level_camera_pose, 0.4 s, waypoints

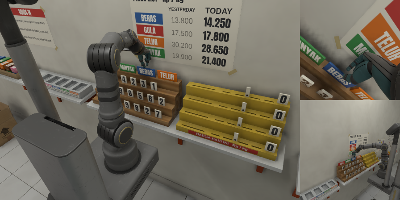R -68 493 1019, 3 100 5, 57 -6 82, 5, tips 12 27 104, 13 52 105, 5 37 62. Base. Camera 1585, -5 57 82, 100 9 0
R483623505503600505557494582005t500500500i500500500m500500500 B500500500

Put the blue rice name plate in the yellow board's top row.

R483629505503600505557494582000t500505501i501492500
